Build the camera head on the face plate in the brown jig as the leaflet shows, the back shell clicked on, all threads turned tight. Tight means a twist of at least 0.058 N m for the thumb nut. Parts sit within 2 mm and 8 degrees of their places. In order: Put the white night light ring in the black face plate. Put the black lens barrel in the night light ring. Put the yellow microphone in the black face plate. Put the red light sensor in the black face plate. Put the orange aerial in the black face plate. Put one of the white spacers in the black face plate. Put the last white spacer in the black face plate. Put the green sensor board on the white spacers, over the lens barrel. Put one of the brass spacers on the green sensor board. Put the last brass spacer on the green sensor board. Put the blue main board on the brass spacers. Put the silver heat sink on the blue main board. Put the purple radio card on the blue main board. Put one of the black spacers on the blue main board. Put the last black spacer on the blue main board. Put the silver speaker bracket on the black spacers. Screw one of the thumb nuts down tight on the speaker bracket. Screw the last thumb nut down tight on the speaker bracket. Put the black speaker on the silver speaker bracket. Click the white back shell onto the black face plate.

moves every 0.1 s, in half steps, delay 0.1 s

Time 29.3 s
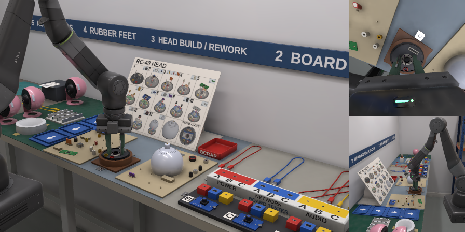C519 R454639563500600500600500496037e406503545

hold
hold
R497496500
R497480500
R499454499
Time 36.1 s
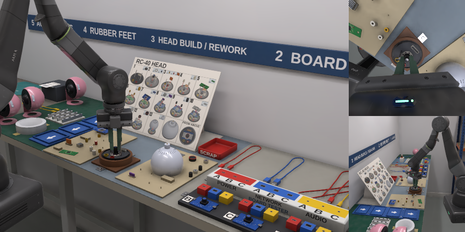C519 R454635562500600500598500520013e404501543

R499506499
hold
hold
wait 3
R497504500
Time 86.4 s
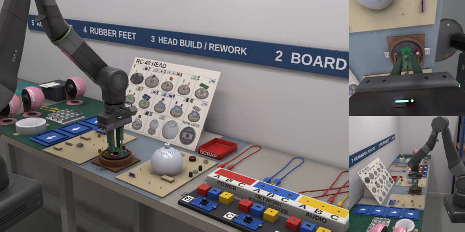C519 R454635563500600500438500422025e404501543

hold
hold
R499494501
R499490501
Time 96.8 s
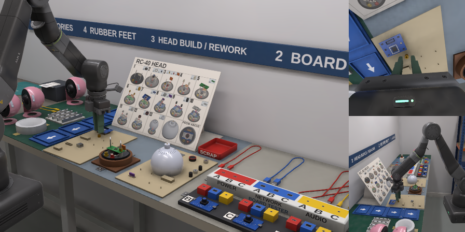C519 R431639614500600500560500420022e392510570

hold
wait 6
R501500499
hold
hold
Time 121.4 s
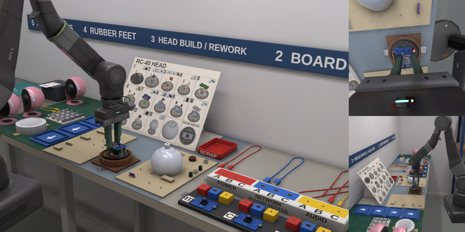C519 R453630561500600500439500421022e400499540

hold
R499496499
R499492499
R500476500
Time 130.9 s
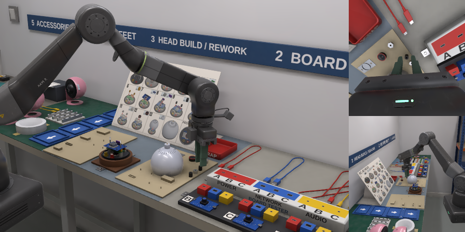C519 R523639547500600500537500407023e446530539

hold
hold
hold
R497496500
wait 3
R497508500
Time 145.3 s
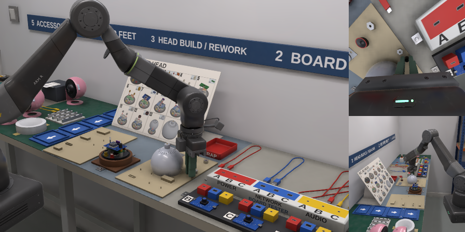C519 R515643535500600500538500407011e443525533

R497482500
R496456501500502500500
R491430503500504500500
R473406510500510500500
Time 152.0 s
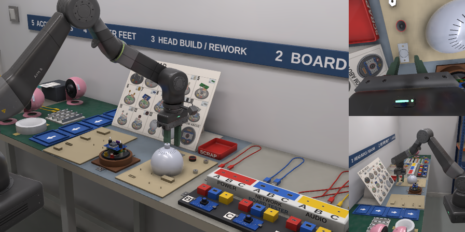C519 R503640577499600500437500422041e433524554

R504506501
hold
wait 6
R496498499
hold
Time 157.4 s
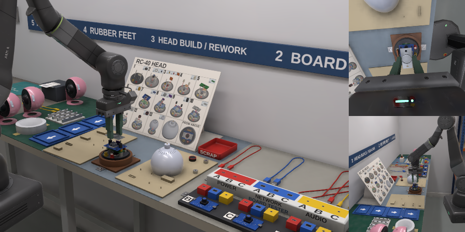C519 R454623562500600501439500420029e396497537

hold
hold
R497504500499502499500
R497510500497502497500
R500510500
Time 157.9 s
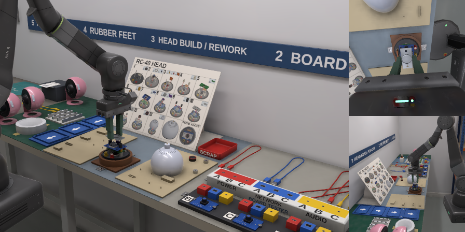C519 R454624563500600500439500421029e397497538

R499510499
R499512499500502500500
R499512499
hold
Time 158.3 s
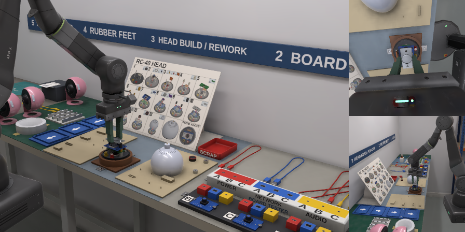C519 R454627562501600499438500422029e399498539

R497502500
hold
hold
hold
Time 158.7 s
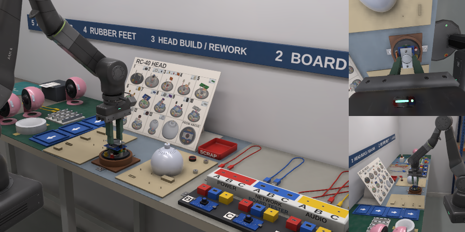C519 R454628563500600499438500422029e399498540

hold
hold
R500500500
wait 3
R499500499500500500510
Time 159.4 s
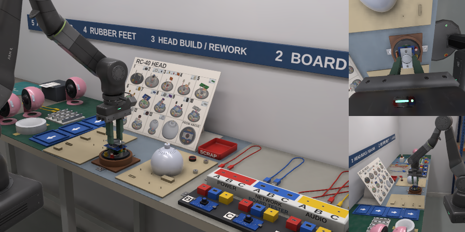C519 R454628563500600499438500422029e399498540

R499500499500500500504
hold
hold
hold
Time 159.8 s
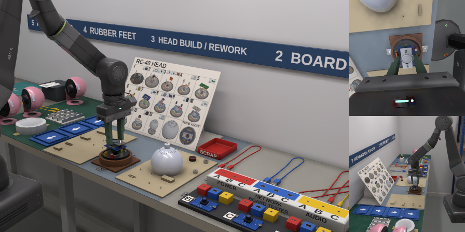C519 R454628563500600499438500422033e399498540

hold
R499496499
R499492499
R503474500500496500500
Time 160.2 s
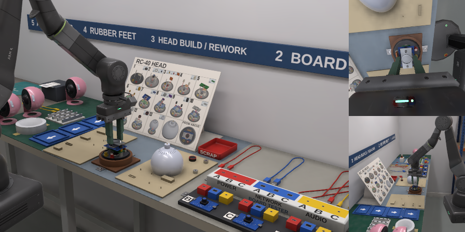C519 R454627562500600499438500422033e399498539

R511448500500492500500
R538444499500474500500
R581460496500444500500
R610490495500424500491
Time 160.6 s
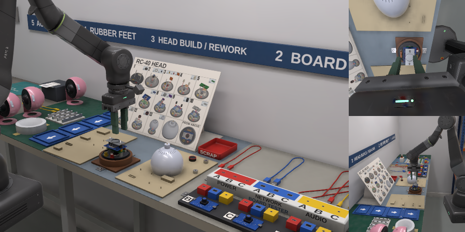C519 R464617562500600500458500409033e399498537

R622516495500416500500
R623530496500414500500
R623532496500414500500
R622532495500414500500
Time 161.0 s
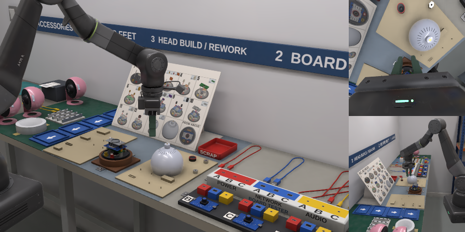C519 R492622561499600500521500402024e420509542

R622532495501412499500
R620536496501414499500
R615540496500418497500
R596546498500432497500
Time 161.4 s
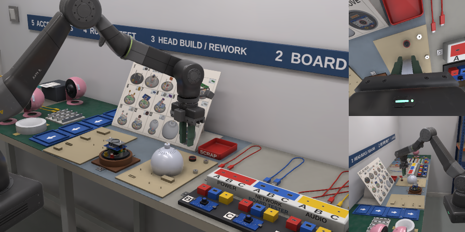C519 R519631560499600500576500435024e440526544

R565552498501452499500
R535544499501472499500
R513524499
R500508500500498497500
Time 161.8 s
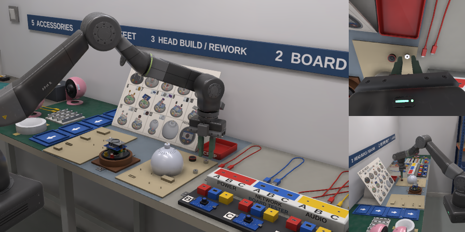C519 R529640560499600500590501456024e449537546

hold
hold
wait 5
R497496500
hold
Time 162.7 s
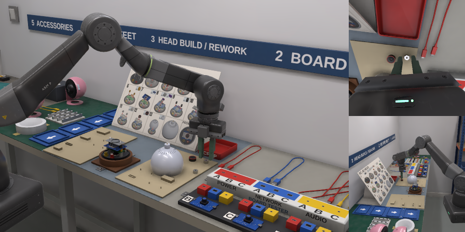C519 R529640560500600500590500456024e448536546

hold
hold
R497506500500498500500
R497514500
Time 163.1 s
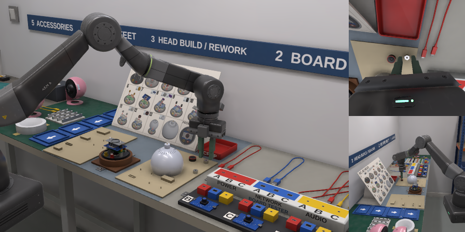C519 R529641560500600500590500456024e449537546

R497516500500498500500
R499510499500498500500
R499504499
hold
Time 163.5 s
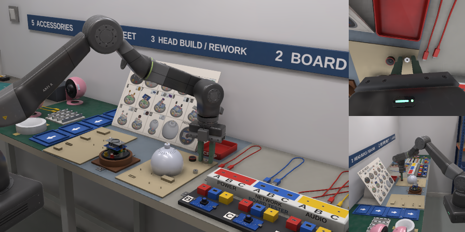C519 R529644560500600500590500457024e450538546

R497498500500500500486
hold
hold
hold
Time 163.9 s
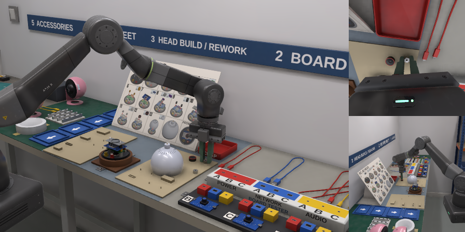C519 R529644560500600500590500457014e450538546

hold
R499498499500500500496
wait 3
R497492500
R494480500500498500500
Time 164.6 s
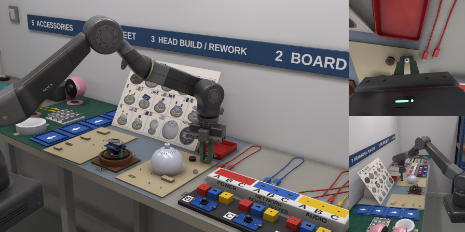C519 R529643560499600500590501457014e450538546

R484454498500490500500
R467432498500480500500
R432428500500456500500
R397438498500430500500
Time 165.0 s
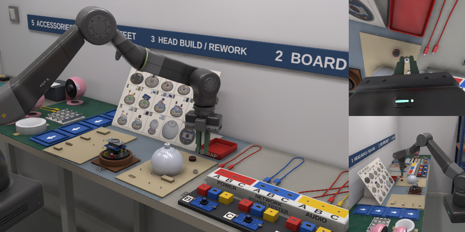C519 R521631560500600500597500475014e441527544

R376454496500414500500
R367468496500408500500
R364474496499408501500
R364476496499408501500
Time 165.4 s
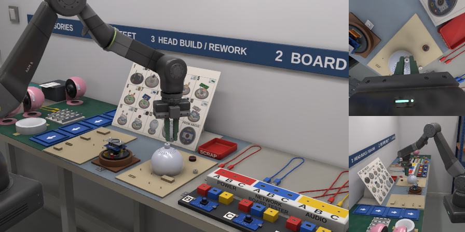C519 R492623560500600500591500542014e420509541

R366478498499406501500
R370482496500410503500
R390496497501424501500
R415510497501440501500
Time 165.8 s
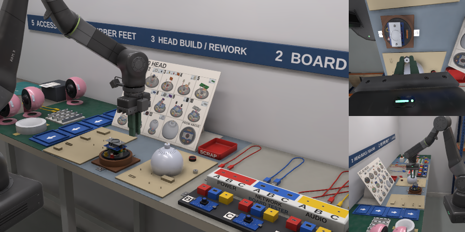C519 R465620559500600500546500589014e401498536

R453514498499466501500
R484512501
R497506500500498500500
hold
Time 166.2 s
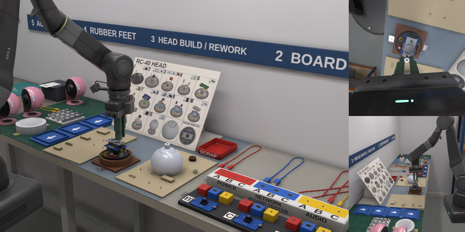C519 R459623559500600499531501595014e399497537

hold
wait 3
R500500500
hold
hold
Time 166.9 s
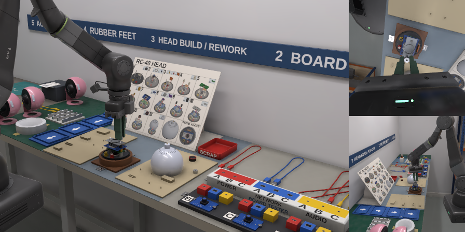C519 R459623559500600499531501595014e399498537

hold
R497504500
R497506500
R497506500
R499506499
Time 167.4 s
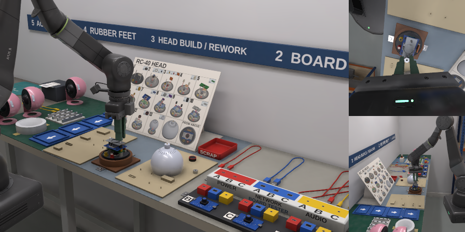C519 R459624559500600499531501595014e400498537

R499508499
R499508499
hold
hold
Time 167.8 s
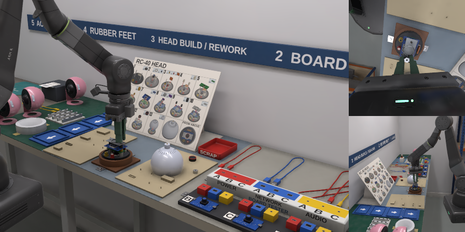C519 R459626559500600499531501595014e401498538

hold
hold
hold
R499500501500548500500
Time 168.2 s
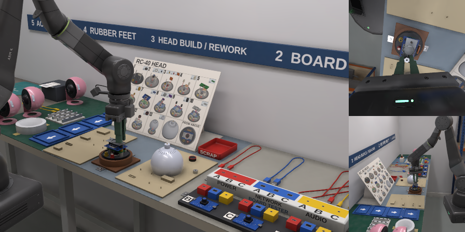C519 R459626559500600499531501595014e401498538

R500500500501596499500
R500500500501610499500
R500500500501610499500
R500500500500610500500
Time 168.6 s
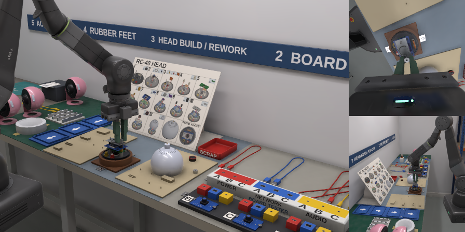C519 R459626559500600500589500545014e401498538

R500500500500610500500
R500500500500612500500
R500500500501612499500
R500500500501610499500
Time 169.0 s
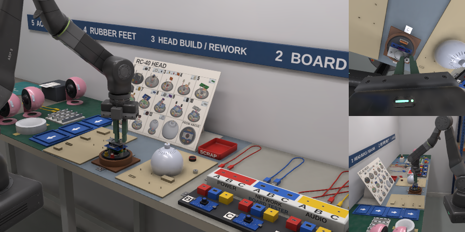C519 R459626559500600500593500462014e401498538

R500500500500610500500
R500500500500612500500
R499500499500612500500
R499500499500612500500
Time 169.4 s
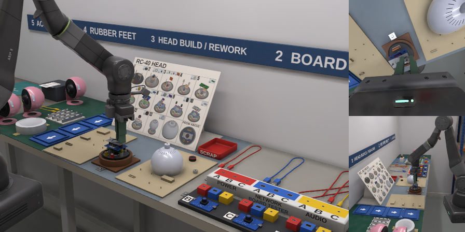C519 R459626559500600500533500406014e401498538

R499500499500610500500
R499500499499610499500
R499500499499612499500
R499500499500612500500
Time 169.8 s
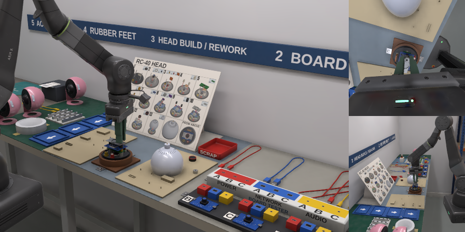C519 R459626559500600500450500413014e401498538

R500500497500610500500
R499500499500610500500
R499500499499612499500
R499500499499612499500
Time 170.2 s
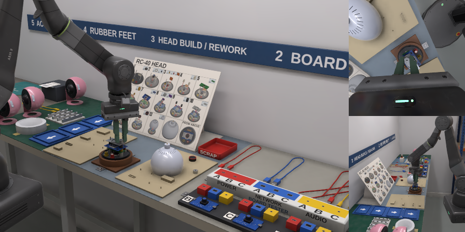C519 R459626558499600500402499481014e401498538

R499500499501610499500
R499500499501610499500
R499500499499604499500
R497500500499564499500
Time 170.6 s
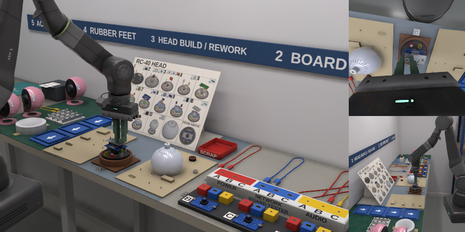C519 R459626558500600500419500559014e401498537

R499500499500522500500
hold
hold
R497500500499500499510
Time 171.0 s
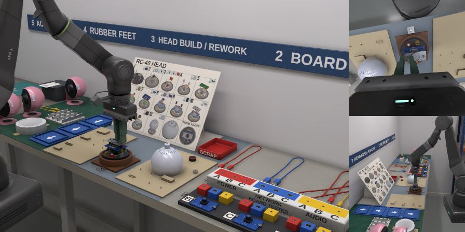C519 R459626558500600500426499567014e401498537

R497500500499500499507
hold
R499500499
hold
